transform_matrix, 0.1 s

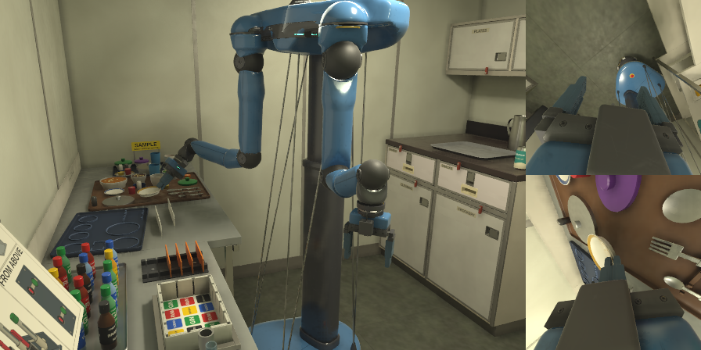R 304 -557 943, 70 -11 -71, -70 11 -71, 3. L 246 453 960, 0 0 -100, 34 -94 0, 94. Base. Camera 1083 988 1445, -64 -72 -26, -75 67 -1
right matrix: -0.152 -0.700 0.698 0.304 -0.988 0.106 -0.108 -0.557 0.002 -0.706 -0.708 0.943; gripper: 0.003
left matrix: 0.939 0.343 -0.001 0.246 0.343 -0.939 -0.001 0.453 -0.001 0.000 -1.000 0.960; gripper: 0.094
base: 0.000 0.000 0.000

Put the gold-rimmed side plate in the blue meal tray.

right matrix: 0.016 -0.700 0.714 0.338 -1.000 -0.012 0.011 -0.526 0.000 -0.714 -0.700 0.958; gripper: 0.004
left matrix: 0.939 0.343 -0.001 0.246 0.343 -0.939 -0.001 0.453 -0.001 0.001 -1.000 0.960
